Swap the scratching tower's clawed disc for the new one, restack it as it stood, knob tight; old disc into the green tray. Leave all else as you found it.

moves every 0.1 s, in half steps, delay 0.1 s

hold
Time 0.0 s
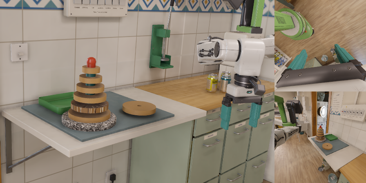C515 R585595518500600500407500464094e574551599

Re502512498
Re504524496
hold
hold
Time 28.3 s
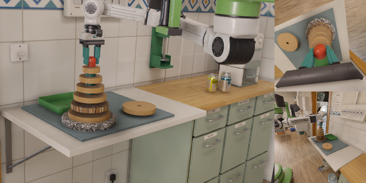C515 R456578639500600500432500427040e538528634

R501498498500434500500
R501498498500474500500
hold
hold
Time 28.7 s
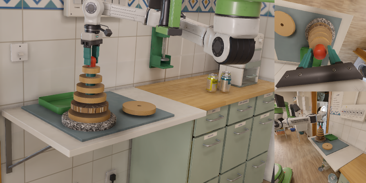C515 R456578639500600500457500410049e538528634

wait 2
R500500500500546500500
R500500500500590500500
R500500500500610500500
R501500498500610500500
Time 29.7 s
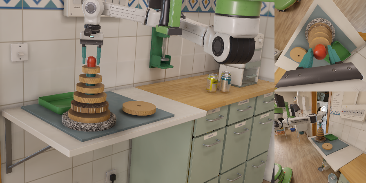C515 R456578639500600500401500511049e538529634

R500498500500610500500
R500500500500612500500
R501500498500612500500
R501500498499612502500
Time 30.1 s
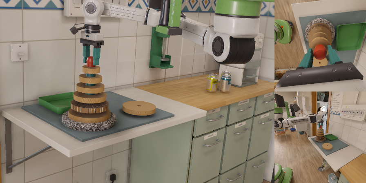C515 R456578639500600500439500579049e538528633

R500498500499610502500
R502498501500612500500
R500498500500612500500
R501500498500612500500
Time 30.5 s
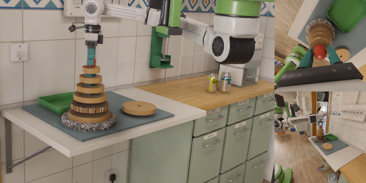C515 R456578639500600500516500599049e538527634

R500500500500610500500
R500498500500610500500
R500498500499612502500
R502500501499612502500e501506502
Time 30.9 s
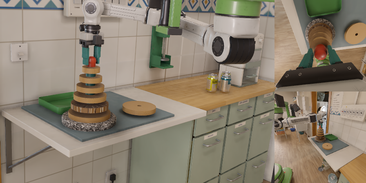C515 R456578639500600500582500557049e538527633

R502500501500612500500
R501500498500612500500
R501498498500610500500
R500498500500610500500
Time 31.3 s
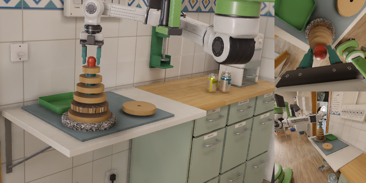C515 R456578639500600501599500489049e538527634

R500500500500612500500
R500500500499612502482
R500500500499612502500
R500498500498604499500
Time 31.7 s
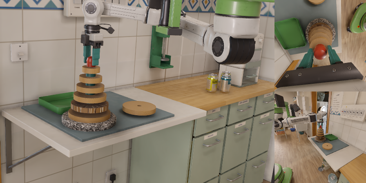C515 R456578639500600501552501415049e538526633

R501498498498566499500
R501498498500518500500
R502500501500460500500
R502500501500414500500
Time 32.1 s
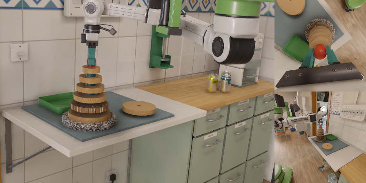C515 R456578639500600500520500402040e538526633

R502500501502392501500
R500500500502388501500
R500500500502388501500
R500500500502388501500
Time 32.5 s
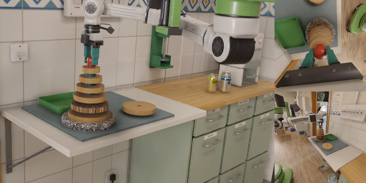C515 R456578639500600500582500443040e538526633

R500500500500388500500
R500500500500388500500
R500500500502388501500
R499500502502388501500
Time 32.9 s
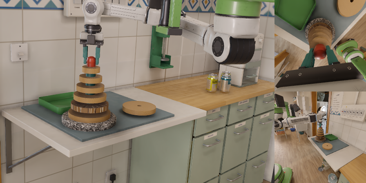C515 R456578639500600500598500521040e538527633

R499500502500388500500
R499498502500388500500
R498498499502390501500
R498498499502390501500
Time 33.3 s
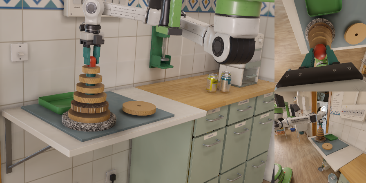C515 R456578639500600500552500585040e538527634

R498498499500388500500
R498498499500388500500
R498498499502388501500e496508501
R498498499502388501500
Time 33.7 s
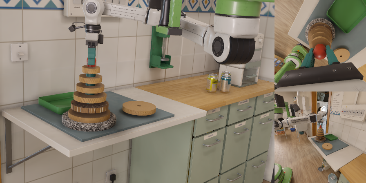C515 R456578639500600500474500597040e538528634

R498498499500388500500
R499498498500388500500
R499498498502388501500
R499498498500388500500
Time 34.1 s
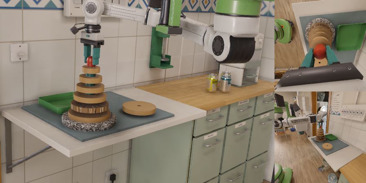C515 R456578639500600500412500548040e538528634

R499498498500388500500
R499498498500388500500
R499498498500388500500
R501498498500388500510
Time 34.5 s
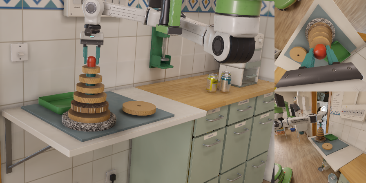C515 R456578639500600500405500469040e538528634

R501498498500388500509
R501498498500396500500
R501498498500434500500
R500500500500474500500
